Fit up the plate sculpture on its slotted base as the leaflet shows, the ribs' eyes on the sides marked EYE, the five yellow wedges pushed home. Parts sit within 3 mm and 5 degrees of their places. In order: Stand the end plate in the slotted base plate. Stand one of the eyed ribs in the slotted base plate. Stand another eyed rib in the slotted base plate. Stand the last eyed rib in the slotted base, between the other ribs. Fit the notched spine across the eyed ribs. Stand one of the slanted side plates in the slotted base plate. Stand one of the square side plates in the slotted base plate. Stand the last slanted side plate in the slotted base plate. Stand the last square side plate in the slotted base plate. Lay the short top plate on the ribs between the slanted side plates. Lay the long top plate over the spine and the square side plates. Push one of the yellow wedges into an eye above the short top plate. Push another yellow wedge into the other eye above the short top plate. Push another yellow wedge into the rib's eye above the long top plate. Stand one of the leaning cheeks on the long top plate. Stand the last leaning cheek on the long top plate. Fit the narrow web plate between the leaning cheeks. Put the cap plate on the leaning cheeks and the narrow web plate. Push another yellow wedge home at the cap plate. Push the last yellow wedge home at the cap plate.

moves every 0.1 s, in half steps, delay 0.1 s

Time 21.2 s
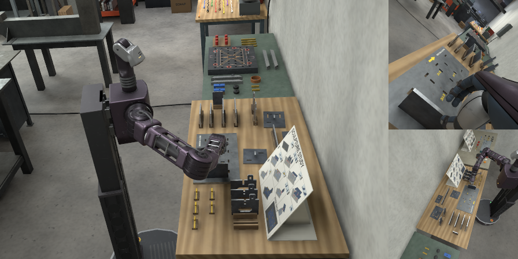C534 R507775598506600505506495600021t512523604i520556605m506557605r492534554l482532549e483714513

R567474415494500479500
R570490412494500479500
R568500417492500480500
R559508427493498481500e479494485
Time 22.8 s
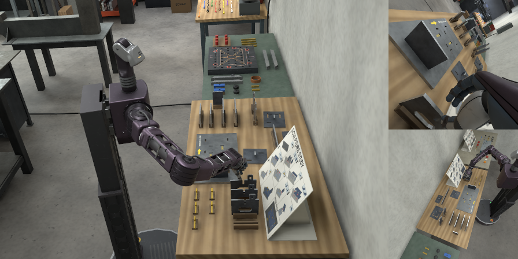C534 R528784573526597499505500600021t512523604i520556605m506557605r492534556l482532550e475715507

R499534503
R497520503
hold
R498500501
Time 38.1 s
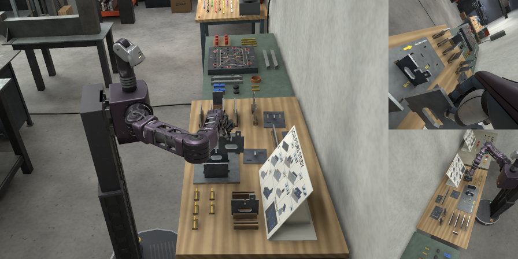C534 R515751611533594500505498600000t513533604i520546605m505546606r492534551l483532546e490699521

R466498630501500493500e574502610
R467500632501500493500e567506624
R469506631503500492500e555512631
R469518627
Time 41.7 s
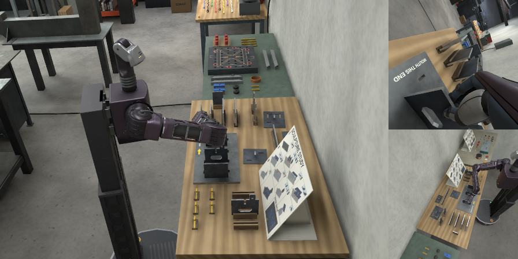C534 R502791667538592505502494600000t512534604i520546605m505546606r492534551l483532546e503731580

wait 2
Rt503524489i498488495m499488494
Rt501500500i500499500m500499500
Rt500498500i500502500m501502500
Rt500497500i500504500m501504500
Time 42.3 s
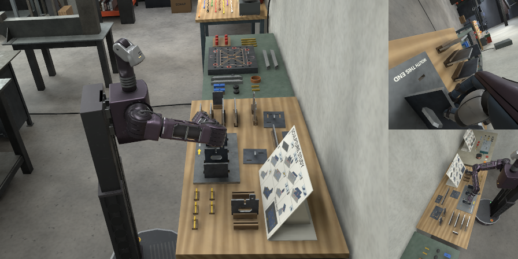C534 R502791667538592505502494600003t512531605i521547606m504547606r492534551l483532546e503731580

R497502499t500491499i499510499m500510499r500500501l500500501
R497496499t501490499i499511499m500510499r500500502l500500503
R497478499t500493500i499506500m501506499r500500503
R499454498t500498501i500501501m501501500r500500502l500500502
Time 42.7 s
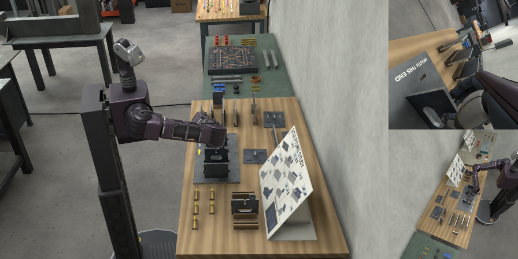C534 R502790667538592505502494600023t513522604i519557605m505557605r492533553l483532548e503731580

R502428495500504500500r500500502
R505412485499508503500t500501500m500499500l500500501e517436489
R515414457499522503500e517438467
R527428427500536504500e513452441
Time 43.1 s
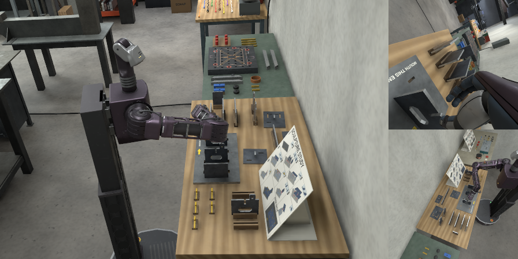C534 R504774663538593502509494599021t512523605i520556606m506556605r492533555l482532549e506720576

R535456404500546506500l500501501e505478427
R540482391501552508500e498496419
R542498389501554508500e493500419
R542502389501556508500e493478423
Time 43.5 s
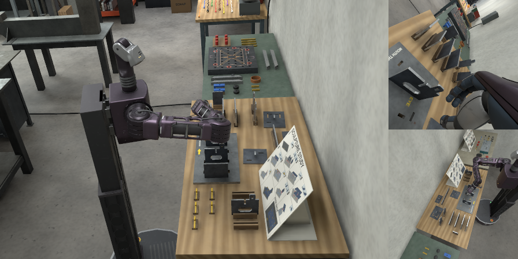C534 R511768642531595491542494591021t512523605i520556606m505556605r492533555l482533550e507717560

R542500389500556506500e493450429
R542500389500554506500e490436437
R542500390502554506500
R542500390505554507500
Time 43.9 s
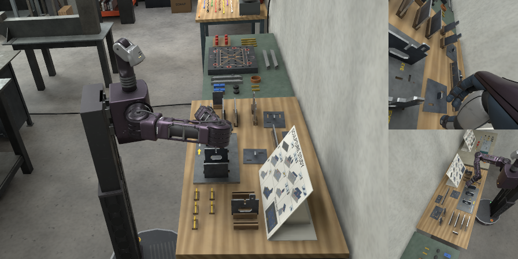C534 R519768622523596483569496572021t512523605i520556606m505556605r492533555l482533550e504708546

R542500389505556507500
R542498389504554505500
R542498389505554502500
R542498389505554502500
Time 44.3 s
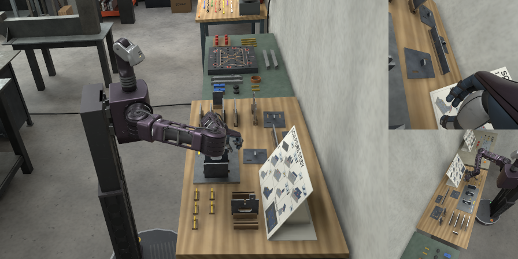C534 R527768599512597481591497541021t512523605i520556606m505556605r492533555l482533550e497709530

R541500387506554504500
R540498389505554502500
R540498389507554501500
R539498394506552500500
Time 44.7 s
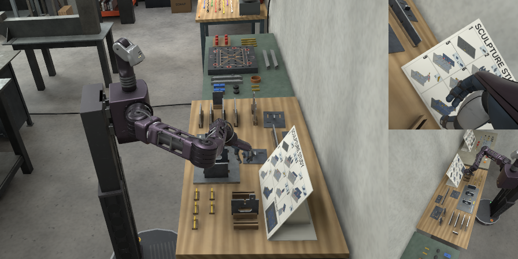C534 R535768576503598482600498504021t512523605i520556606m505556605r492533555l482533550e489710519

R533500405506544500500
R528498424504536499500
R514498455502522499500
R505498485
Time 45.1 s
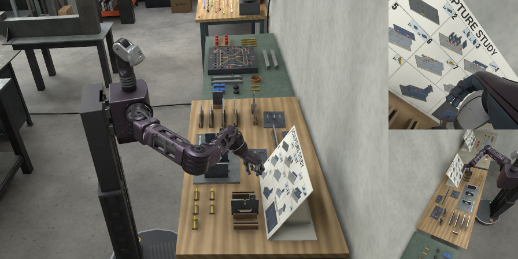C534 R542768558498599487597498475021t512523605i520556606m505556605r492533555l482533550e484710513

hold
Re513456510
hold
hold
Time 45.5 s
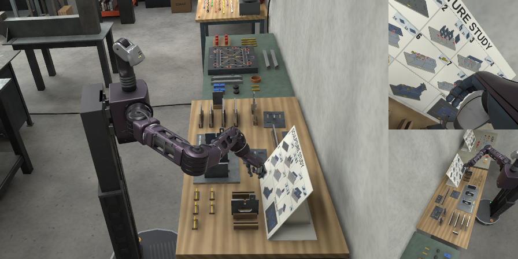C534 R542768557498599487596498473021t512523605i520556606m505556605r492533555l482533550e484710513

Re511456511
R500500504
Re513456512
hold
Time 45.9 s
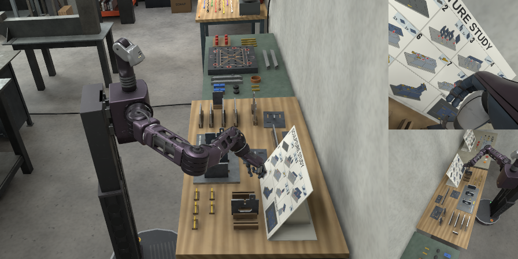C534 R542769557498599487596498474021t512523605i520556606m505556605r492533555l482533550e485707514

hold
Re501486504
hold
B501502499
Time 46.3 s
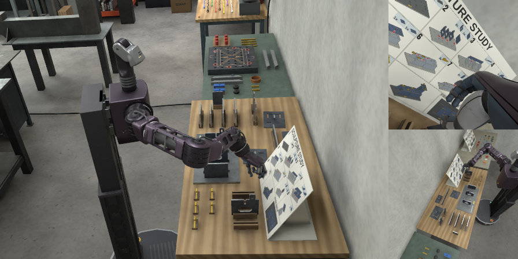C534 R542769557498599487596498473021t512523605i520556606m505556605r492533555l482533550e486703515

B502509495
R498498505 B504518489
B507528482
B510537477
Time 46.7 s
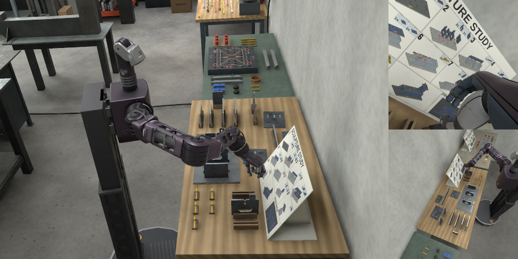C534 R541769560498599487595498470021t512523605i520556606m505556605r492533555l482533550e483703520

B512544473
B514551469
B516556465
B517560462
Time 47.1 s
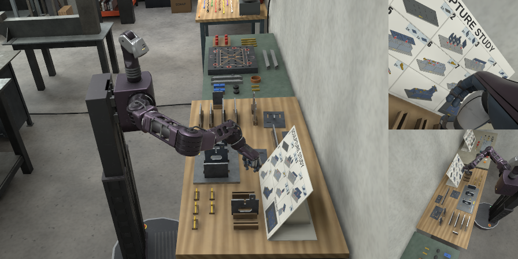C534 R538768572496599487592498460021t512523605i520556606m505556605r492533555l482533550e478703536

B518563460
B518565459
B518565460
B518563461
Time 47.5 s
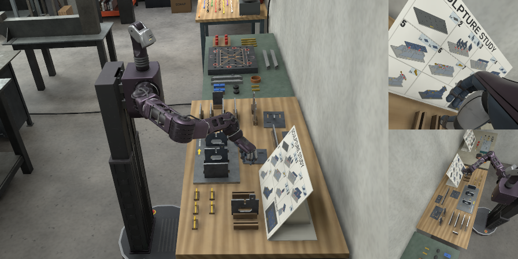C534 R536768586495599487586498449021t512523605i520556606m505556605r492533555l482533550e472703557

B518561462
B516556464
B514552467
B512546472
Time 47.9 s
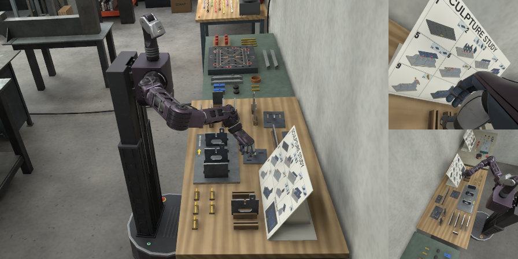C534 R537769597493599488580498440021t512523605i520556606m505556605r492533555l482533550e469703576

B510538477
B508529481
B506520487
B503512493
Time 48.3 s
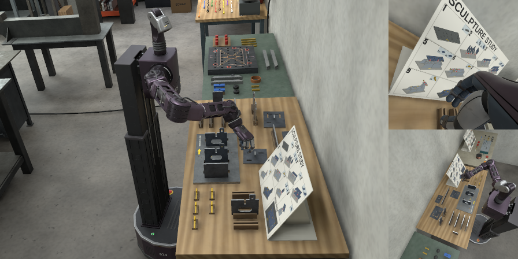C534 R537769602493599488577498436021t512523605i520556606m505556605r492533555l482533550e468703586

hold
hold
hold
hold
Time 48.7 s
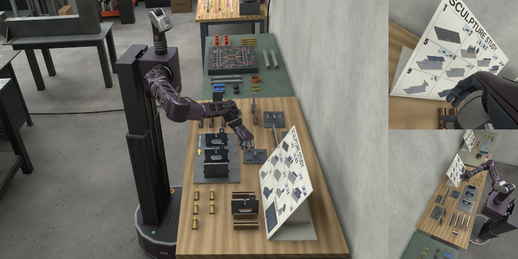C534 R537769602493599489577498436021t512523605i520556606m505556605r492533555l482533550e468703587

hold
R498498479501512499500
R496498446503524497500
R494500419503536497500
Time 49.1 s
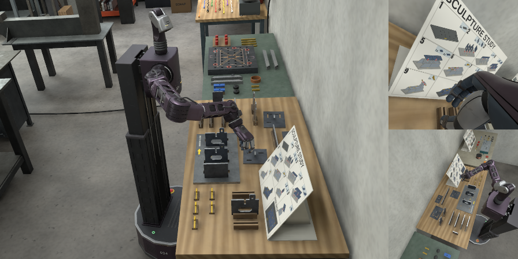C534 R537768597493599490572498430021t512523605i520556606m505556605r492533555l482533550e467703586

R494500405504542496500
R494498397504546496500
R492498390503550494500e491502497
R492498390503550494500e504498501
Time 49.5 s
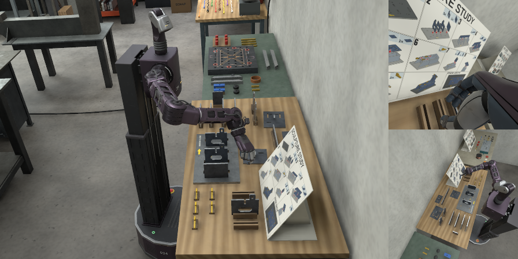C534 R535769574494600496543499410021t512523605i520556606m505556605r492533555l482533550e464704585

R492498390501550493500
R494496391501550493500
R494500394501548493500
R494512403501544493500
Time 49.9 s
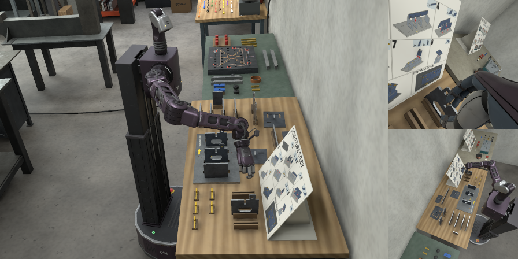C534 R534769554497600500514500401021t512523605i520556606m505556605r492533555l482533550e467705587

R494524419500538494500
R496536449499524496500
R500540477497512497500
R499528496
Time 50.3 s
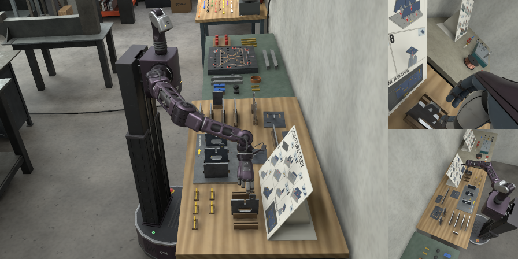C534 R534775542500600500495500400021t512523605i520556606m505556605r492533555l482533550e474711589

hold
hold
hold
hold
hold
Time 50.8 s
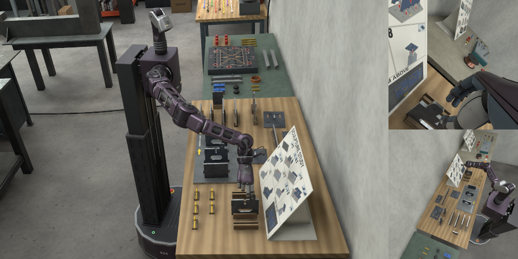C534 R534777542500600500495500400021t512523605i520556606m505556605r492533555l482533550e474711590

hold
R499498501
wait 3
R496514501
R494530500
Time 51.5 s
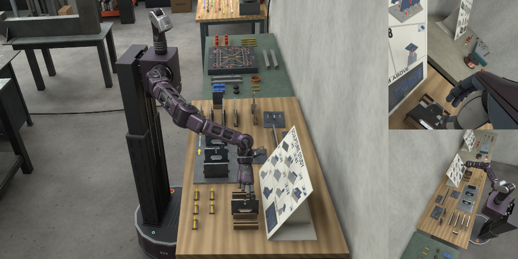C534 R534777542500600500495500400021t512523605i520556606m505556605r492533555l482533550e474712590

R496540499e511516508
R497542500
R499538501500500500500
R497534503
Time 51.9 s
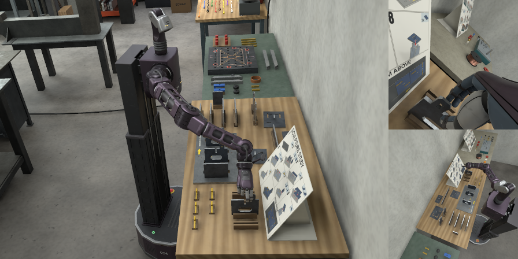C534 R533785541500600500495500400021t512523605i520556606m505556605r492533555l482533550e477716592

R497520503
hold
hold
hold
